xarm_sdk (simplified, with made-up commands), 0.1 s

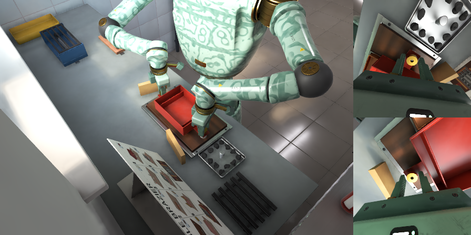R 346 -63 66, 1 0 -100, 52 86 0, 35. L 401 195 66, 0 0 -100, 99 16 0, 35. Base. Camera 865 490 828, -46 -42 -78, -63 78 -5
right.set_servo_cartesian([346.1, -62.5, 66.3, -180.0, 0.4, 149.0])
right.set_gripper_position(268)
left.set_servo_cartesian([400.9, 194.9, 66.2, -179.9, -0.1, 99.1])
left.set_gripper_position(269)
base.move(0.0, 0.0, 0.0)

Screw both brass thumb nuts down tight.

right.set_servo_cartesian([345.5, -61.8, 66.0, -179.7, 0.3, 176.4])
left.set_servo_cartesian([401.4, 194.5, 66.3, -179.8, -0.1, 126.6])
base.move(0.0, 0.1, 0.0)
